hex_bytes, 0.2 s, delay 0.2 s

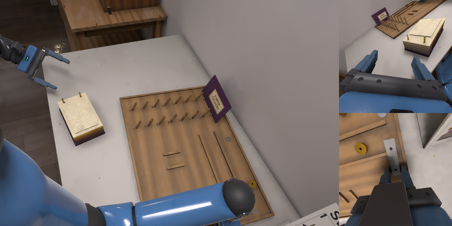R 222 728 157, 9 100 3, 19 1 -98, 32. L -324 677 624, 91 37 -18, -36 49 -79, 94. Base. Camera 758, 9 81 58, 99 -11 0

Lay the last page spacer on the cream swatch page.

7FF80080B800800800A9E800800800800800800000800800800
